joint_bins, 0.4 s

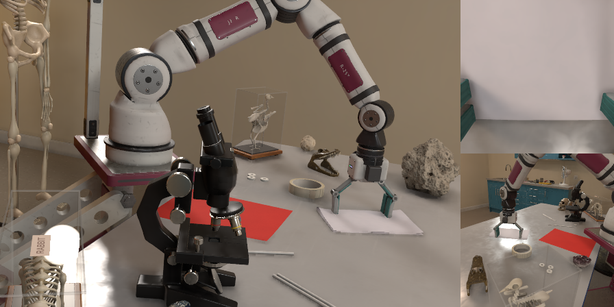R joints 8 54 -29 96 39 40 51, 771 -254 1, 1 1 -100, -95 31 0, 120. Torso joints 392. Camera -160 -1308 496, 45 85 -26, 89 -44 9

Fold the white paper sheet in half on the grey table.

124 119 123 129 123 136 132 253 128
